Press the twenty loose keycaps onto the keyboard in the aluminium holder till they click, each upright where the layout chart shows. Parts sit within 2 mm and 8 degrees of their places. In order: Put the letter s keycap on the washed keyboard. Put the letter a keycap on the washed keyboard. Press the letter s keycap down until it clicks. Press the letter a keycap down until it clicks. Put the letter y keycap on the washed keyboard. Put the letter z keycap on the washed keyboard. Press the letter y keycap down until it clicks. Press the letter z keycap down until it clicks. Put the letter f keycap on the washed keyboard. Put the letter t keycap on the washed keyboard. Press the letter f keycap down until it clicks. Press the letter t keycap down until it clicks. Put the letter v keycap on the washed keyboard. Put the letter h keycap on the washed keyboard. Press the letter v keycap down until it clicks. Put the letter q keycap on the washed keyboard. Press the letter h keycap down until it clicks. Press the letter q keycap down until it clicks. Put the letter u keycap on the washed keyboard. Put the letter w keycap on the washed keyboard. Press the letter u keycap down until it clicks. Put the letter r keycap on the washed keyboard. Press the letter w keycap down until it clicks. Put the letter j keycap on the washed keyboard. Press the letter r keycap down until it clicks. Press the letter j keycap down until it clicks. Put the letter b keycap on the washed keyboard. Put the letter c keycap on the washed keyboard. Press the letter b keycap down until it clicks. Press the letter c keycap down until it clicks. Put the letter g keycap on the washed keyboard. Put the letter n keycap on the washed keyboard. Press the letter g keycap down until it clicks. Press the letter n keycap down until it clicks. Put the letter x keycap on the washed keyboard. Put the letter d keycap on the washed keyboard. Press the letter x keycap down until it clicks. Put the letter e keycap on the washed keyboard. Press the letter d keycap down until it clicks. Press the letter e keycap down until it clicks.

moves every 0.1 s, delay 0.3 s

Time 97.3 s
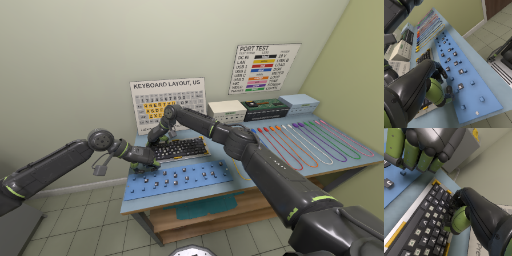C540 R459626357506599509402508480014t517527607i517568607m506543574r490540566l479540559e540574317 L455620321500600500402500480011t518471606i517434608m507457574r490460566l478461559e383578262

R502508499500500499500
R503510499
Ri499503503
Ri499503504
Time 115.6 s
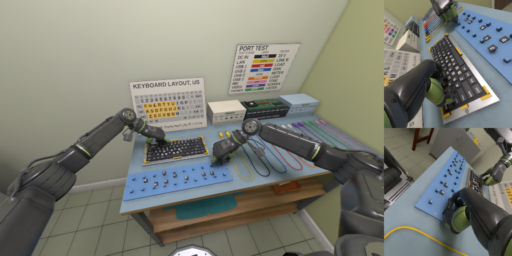C540 R533627334500600500402500482000t518537606i520553608m507543566r490540558l479540553e611575291 L458624358500600500402500482014t518474607i517432608m507457574r490460566l479461559e409577286

hold
R499498499m500501500r500502499 L488498498504500506500
R499497499 L479497497507501511500
R499495499 L484500497505501507500
R499493499 L494505498502500502500
R500493499 L499508499
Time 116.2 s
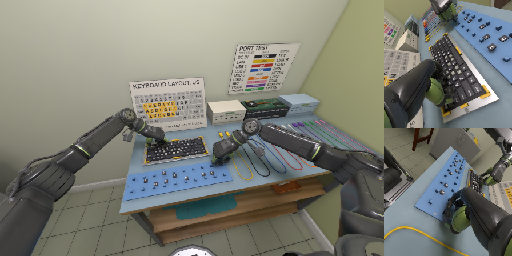C540 R532627334500600500402500482000t518537606i520553608m507545563r490542556l478542551e611575291 L455624358496600502402497482014t518474607i517432608m507457574r490460566l479461559e408577285

R500493499 L499507499
R499494499 L498508498
R499496499 L497510498
R499498500t502506497i501493495
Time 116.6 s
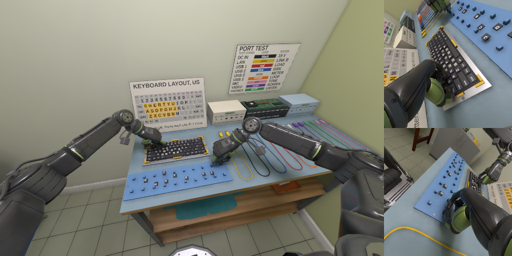C540 R533625334500600500402500482000t517538606i520553608m507545563r490543556l478542551e611575292 L452625358490599507402492482013t517474607i517433607m507457574r490460566l479461559e405577284

Li499497503
hold
Li499497504
Rt500505498i498494496
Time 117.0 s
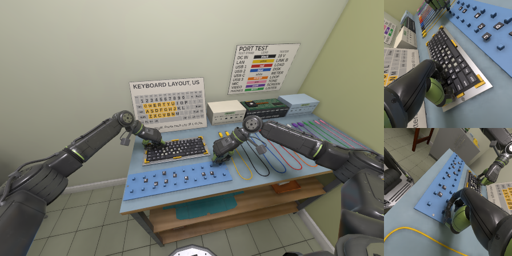C540 R532624334500600500402500482000t518538606i521552608m507545563r490543556l478542551e611574292 L452626359491599508402493482013t517474607i518434606m507457574r490460566l479461559e405578284

Rt500502499i499498499 Li499496505
Rt500499500i501501500
Rt501497499i502503500
Rt501494501i502505500 Li499495505
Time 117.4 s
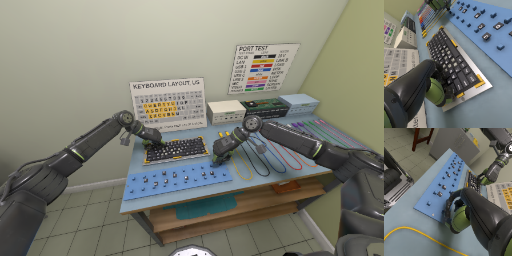C540 R532624334500600500402500482000t518538606i521552608m507545563r490543556l478542551e611574292 L452626359492599508402493482013t517474607i518434606m507457574r490460566l479461559e405578284

Rt500490501i500513500m500499505r500498504l501498502
Rt500493500i498511500m500499506l501497503
Rm500500506r500498507l500498505
Ri497502500m500500506r500500504 Li499494505
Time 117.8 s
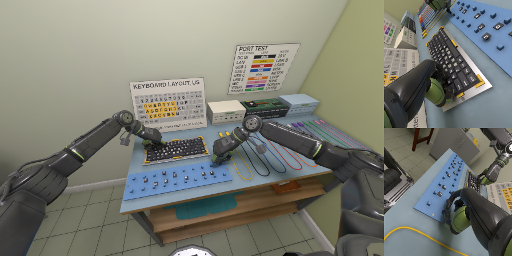C540 R532624334500600500402500482000t518535606i522555608m507545563r490543556l478542551e611574292 L451626359492599508402493482013t517474607i517434607m507457574r490460566l479461559e405578284

Rt499500500m500499505r500500504l500500503
Ri498500500
Rr500500502l501500502 Li498494505
Rr500500502
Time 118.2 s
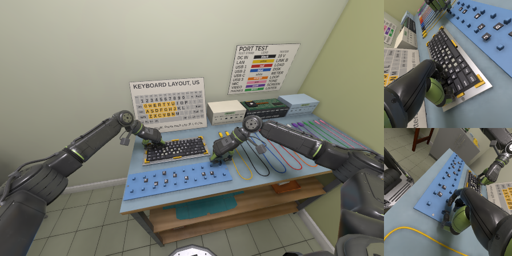C540 R532624334500600500402500482012t518528606i520565608m507544570r490541563l478539556e611574292 L451626359492599508402493482013t517474607i518434607m507457574r490460566l479461559e405578284

Rl500500502 Li498493505
Rr500499501l500500501
hold
Rm499500501
R499499500
Li498492505
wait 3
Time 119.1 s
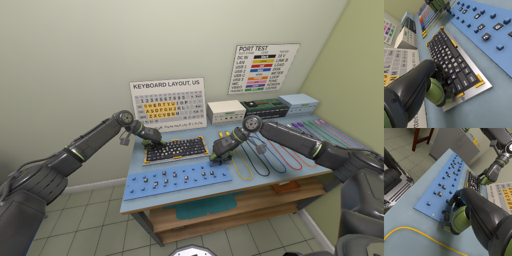C540 R532624334500600500402500482011t517528606i518565608m506543574r490540566l479539559e611574293 L451626359492599508402493482013t517474607i517433608m507457574r490460566l479461559e405578284

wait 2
R499499500500507500500 L499499498i498492505
R499498500500516500500 L499491499498500501500
R500498500501524500500 L500491500496500496500i499493503
R501497499501530500500 L500494499494499491500i500499499
R501496498500533500500 L499497498495499493500i501505496
R501496498500534501500 Li501506496
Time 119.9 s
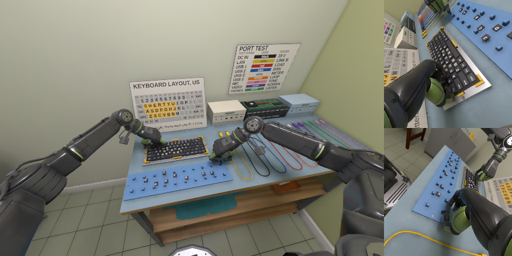C540 R532624334500600500400500494011t517528606i518565608m506543574r490540566l479539559e613574290 L451624358491599506402493482016t517474607i516428612m507457574r490460566l479461559e405577284

R500497498501534501500
R500498498500534500500 Li501502499
R500497499500535500500
R500497499500534500500 Li500501500
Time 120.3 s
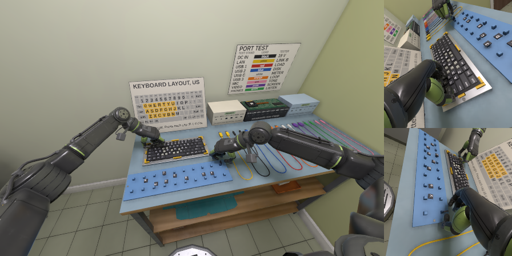C540 R533623334500600500409500541011t517528606i518565608m506543574r490540566l479539559e618571284 L452623358500600500402500481015t517474607i517430609m507457574r490460566l479461559e407577285

R500497499501531501500
R499497499501526501500
R499498499500519500500e492505510
R500498499500514499500
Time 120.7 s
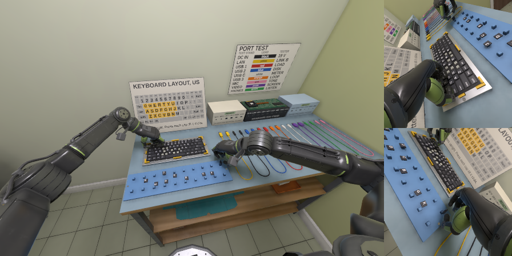C540 R533622334500600500441501581011t517528606i518565608m506543574r490540566l479539559e618572283 L452623358500600500402500481014t517474607i517432608m507457574r490460566l479461559e407577285

R499498499500508499500
R499499499500503500500
hold
hold
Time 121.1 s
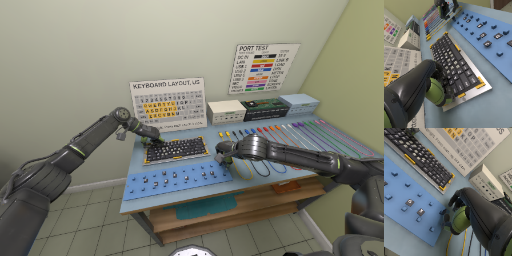C540 R534621334500600500469500595011t517528606i518565608m506543574r490540566l479539559e615575287 L452623358500600500402500481014t517474607i517432608m507457574r490460566l479461559e407577285

hold
hold
hold
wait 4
R500498498
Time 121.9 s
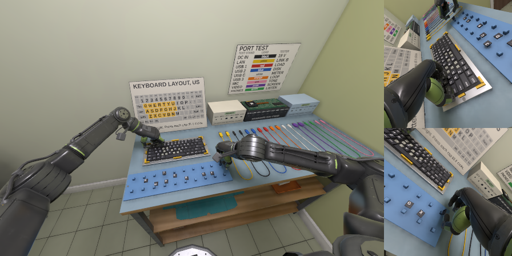C540 R533622334500600500471500596011t517528606i518565608m506543574r490540566l479539559e615575287 L452623358500600500402500481014t517474607i517432608m507457574r490460566l479461559e407577285

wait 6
R499501498
R499502498
R499503499
R500504499
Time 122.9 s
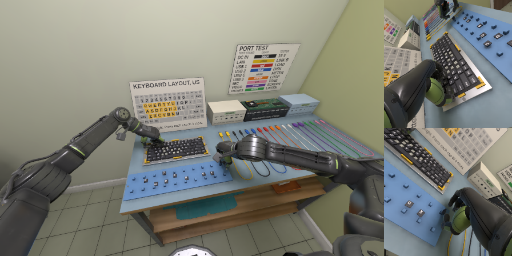C540 R534621334500600500471500596011t517528606i518565608m506543574r490540566l479539559e615575287 L452623358500600500402500481014t517474607i517432608m507457574r490460566l479461559e407577285

R500504499
R500503499t500505500i500495500
R499502499
Ri500495500
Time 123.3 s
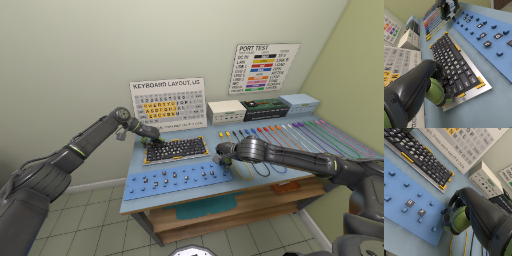C540 R534623333500600500471500596011t517528606i518565608m506543574r490540566l479539559e615576287 L452623358500600500402500481014t517474607i517432608m507457574r490460566l479461559e407577285

Ri500495500
Rt500501500i500495500
Rt500502500i500497500
Rt501500499i501498499m500501500
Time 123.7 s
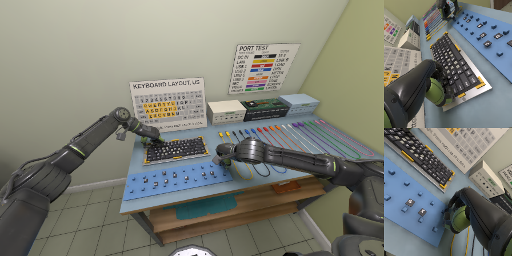C540 R533624333500600500471500596004t517533606i518561608m506543574r490540566l479539559e615576287 L452623358500600500402500481014t517474607i517432608m507457574r490460566l479461559e407577285

Rt501503497i501496497m500500498r500500498l500501498
Rt501505497i501494496m501500497r500500497l501500497
Ri501495497m501500497l501500497
Rt500506497i501493497m500500497r500500497l501500498
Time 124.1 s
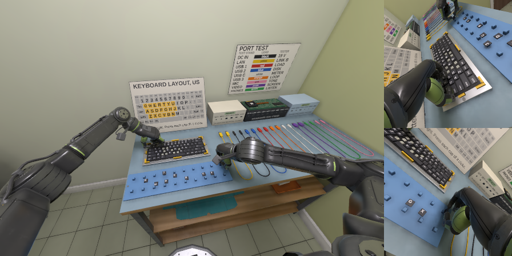C540 R533624334500600500471500596004t518533607i519559608m506543574r490540566l479539559e615576287 L452623358500600500402500481014t517474607i517432608m507457574r490460566l479461559e407577285

Rm500500497r500500497l500500498
R500497499m500500497l500500498
R500495499m500500497r500500497l500500498
R499494499
